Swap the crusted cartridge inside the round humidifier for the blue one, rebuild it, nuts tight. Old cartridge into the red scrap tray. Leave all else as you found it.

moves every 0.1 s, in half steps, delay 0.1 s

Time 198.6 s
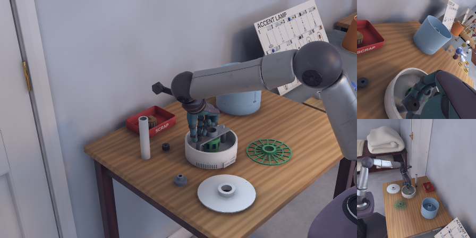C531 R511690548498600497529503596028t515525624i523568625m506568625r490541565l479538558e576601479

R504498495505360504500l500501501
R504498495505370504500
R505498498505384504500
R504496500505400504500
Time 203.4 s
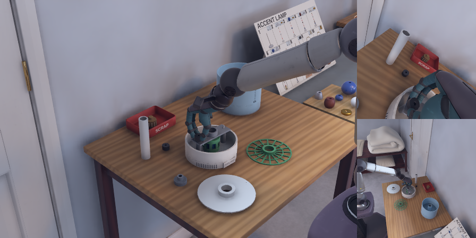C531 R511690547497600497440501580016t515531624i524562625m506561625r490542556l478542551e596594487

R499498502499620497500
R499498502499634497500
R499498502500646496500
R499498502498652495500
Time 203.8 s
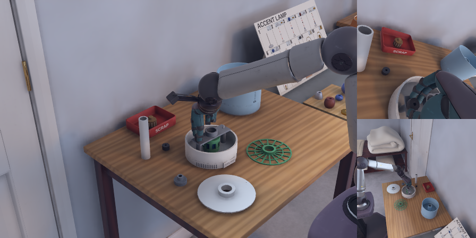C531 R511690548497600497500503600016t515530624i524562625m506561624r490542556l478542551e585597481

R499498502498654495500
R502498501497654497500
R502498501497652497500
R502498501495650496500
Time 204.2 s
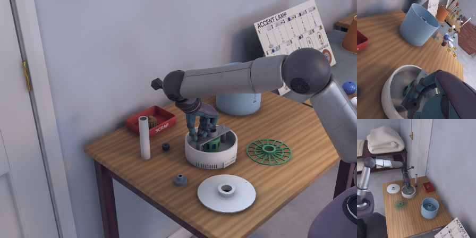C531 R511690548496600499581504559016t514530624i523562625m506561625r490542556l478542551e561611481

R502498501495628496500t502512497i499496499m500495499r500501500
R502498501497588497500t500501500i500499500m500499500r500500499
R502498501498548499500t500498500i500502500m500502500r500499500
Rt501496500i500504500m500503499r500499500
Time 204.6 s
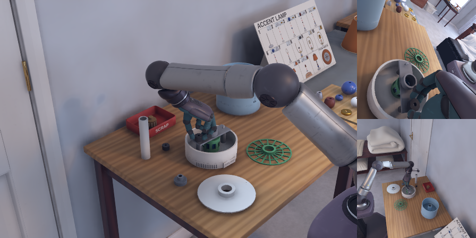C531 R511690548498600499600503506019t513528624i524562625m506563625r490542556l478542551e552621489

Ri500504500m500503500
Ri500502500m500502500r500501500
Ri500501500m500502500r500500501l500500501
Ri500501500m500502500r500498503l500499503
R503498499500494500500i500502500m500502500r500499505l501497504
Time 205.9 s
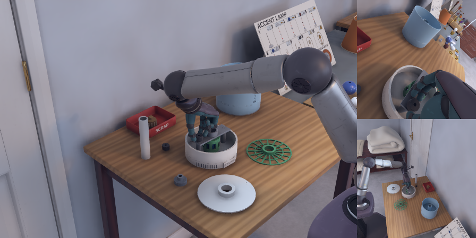C531 R511690548497600498546503589027t515525624i523568625m506567624r490540565l479540558e573602478

R501498496505354504500m501502501
R504498495505366504500l500499501
R503498497505380504500
R505496498505394504500m499500500
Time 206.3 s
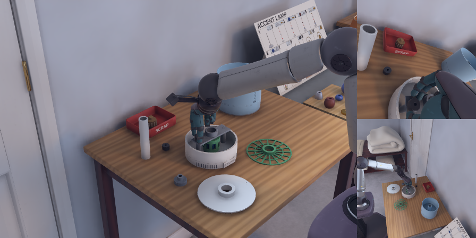C531 R511690547498600497470502595028t515525624i524569626m507569626r490540566l479539559e590595482

R504496501503406503500
R504494501503414503500
R503496503502418505500
R503496503502420505500
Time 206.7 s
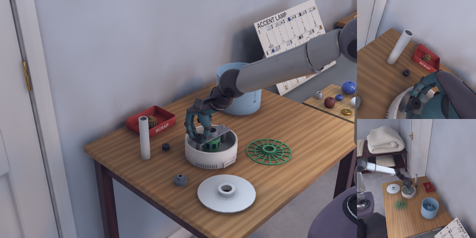C531 R511691547499600498431501572028t515525624i524569626m506569626r490540566l479539560e596594488

R503496503502418505500
R503494503502416505500
R501494503500402504500
R501494503500384504500
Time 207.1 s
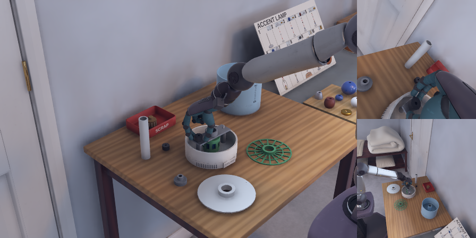C531 R511691547499600499404499530028t515525624i524569626m506569626r490540566l479539560e603595502

R501494503502366505500
R501494503502354507500
R503494503502348507500
R503496503500346504500
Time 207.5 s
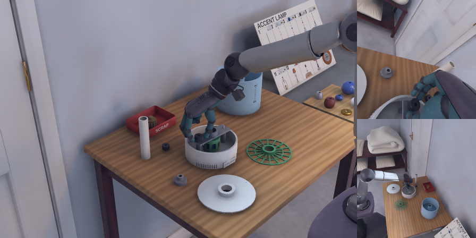C531 R511690547498600500408498460028t515525624i524569626m506569626r490540566l479539560e604604523

R505498504501346503500
R503500503502346501500
R503500503502348501500
R503500503502352501500t500502500i500496499m500497499
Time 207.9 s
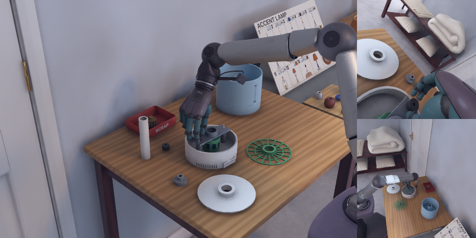C531 R511690548497600499459498409028t515525624i523569626m506569626r490540566l479539560e596616535

R504500501503384499500t500504500i500494499m500494499
R504500501501426498500t500504500i500494500m500495500
R503498499501464498500t500504500m500496500
Rt500504500i500501500m500496500
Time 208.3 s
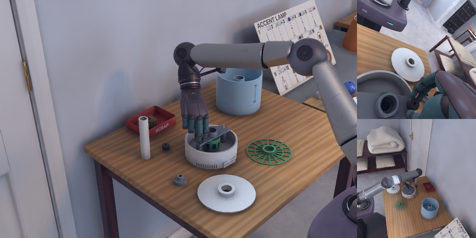C531 R511690548497600498528499404020t515529624i524564626m506564625r490540566l479539560e581627540

Rt500499500i500499500m501500500
Rt500507498i499494498m500497498r500500499l500501499
Rt501512496i499491498m500494497r500500497l501500497
Rt501509497i499494498m500496498l501501497
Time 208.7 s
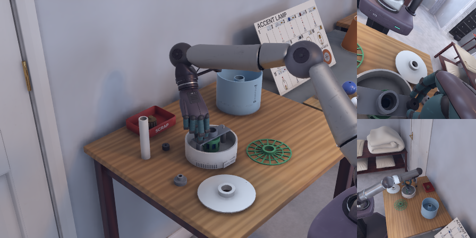C531 R511690548497600498531499405017t515530624i524563625m506563625r490540565l479539558e580628539

R502498501500514500500t501512497i499493498m500495498r500500497
R502498501498554499500t501513496i499492498m500494498r500500497l501500498
R504498501498600499500t501514496l500500498
R504498500496632499500r500500497l500500498
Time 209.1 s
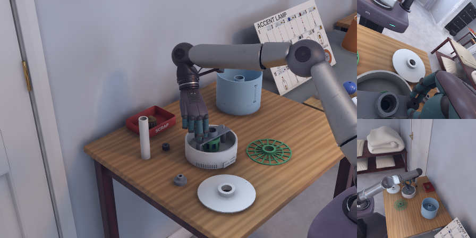C531 R511690548497600499510499401016t515531624i524563626m506562625r490540561l479539555e585625540

R503498499496648499500t502515495i498491497m499493497l500500498
R503498499494652498500t503517495i498490497m499491497r500501497l500501498
R503498499494654498500t503519494l500501498
R503498499496654500500i498490497m500492497r500501498l500501498
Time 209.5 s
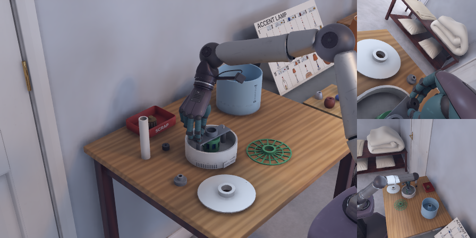C531 R511690548498600499436498424016t515531624i524562625m506561625r490541558l479540553e600611532

R502498501496654499500r500501498
R502500501496650499500l500501499
R502500501496642499500
R504500500498624499500r499501499
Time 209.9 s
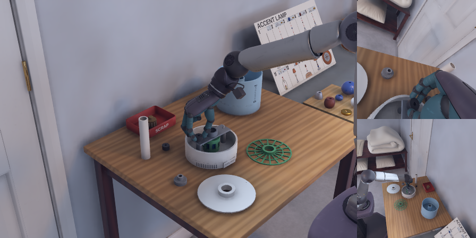C531 R511690548499600498401498485016t515531624i524562625m506561625r490542556l478541551e605601517

R504498500500606500500
R503498499500592500500
R503498499500586500500
R503500499500582500500
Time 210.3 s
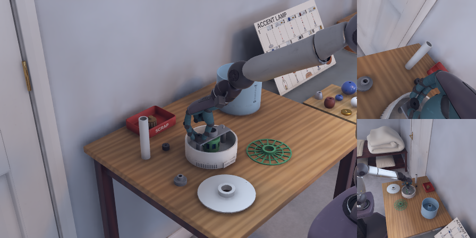C531 R511690548498600498412499548016t515531624i524563626m506561625r490543556l478542551e601594496

R503498499498580499500
R502498501498580499500
R502500501499588497500
R502498501499600497500
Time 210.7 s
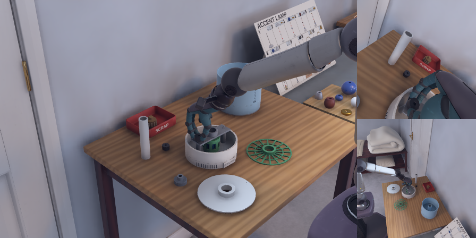C531 R511690547497600497437501577016t515531624i524563626m506562625r490543556l478542551e597594488

R502498501499614497500
R501498503499630497500
R501498503500642496500
R501498503498650495500
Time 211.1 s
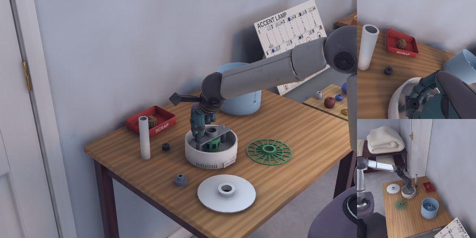C531 R511690548497600498503503600016t515530624i524562625m506561624r490543556l478542551e582598479

R502498501497652497500
R502500501495654496500
R502500501495654496500t504521493
R502500501495652496500
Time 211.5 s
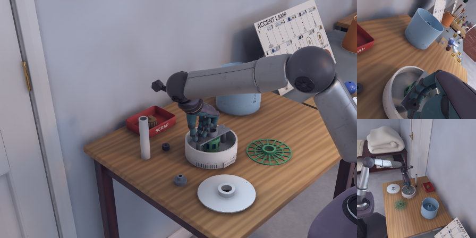C531 R511690548497600499576503565016t514530624i523561625m506561624r490543556l478542551e562610480

R503500499494642498500t504516495i499493498m500495498
R502500501494604498500t501505498i500498499m500498499
R502500501494562498500t500499500i500501500m500501500
Rt501497500i500503500m500503500
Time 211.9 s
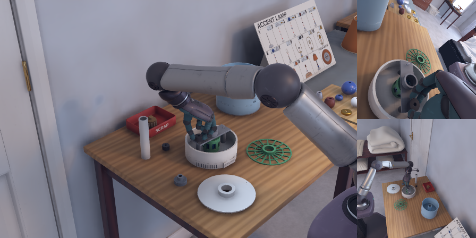C531 R511690548497600500600503507018t512529624i524562625m506563625r490543556l478542551e552621488

Rt502495500i500505500m500504500
R503500499497504501500t503496500i500506500m500505500r500500503l501498502
Rt501498500r500499504l501498505
Ri500502500r500498507l500499504
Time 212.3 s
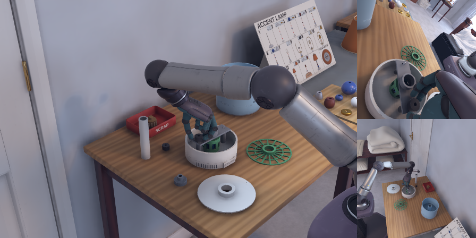C531 R511690548498600499600502503028t515525624i524568625m506567625r490542558l478540552e551622489

Rr500499504l500499503
R503498499500476500500r500501503l500500502
R503498499502432501500r500500502
R501498498503390503500r500500502l501500502
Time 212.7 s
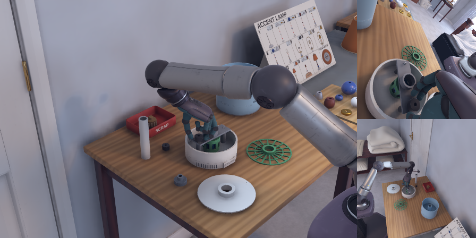C531 R511690548497600498600503508029t515524624i524569625m506568625r490541563l478539557e551621489

R501496496505364504500
R501496498506354502500r500500502l500500502
R501498496506350502500l500500502
R501500498506350502500m501501501r500499501
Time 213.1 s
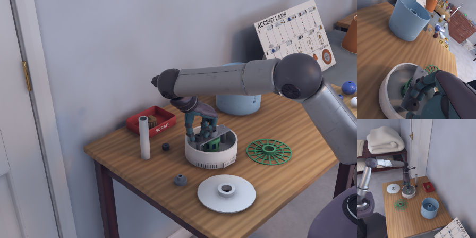C531 R511690548497600498564503577028t515524624i524568625m506567624r490541566l478539559e566607479

R501500496506350502500
R501500496506352502500m501503501
R502500494505356504500m500502501
R504498495505366504500m500501500
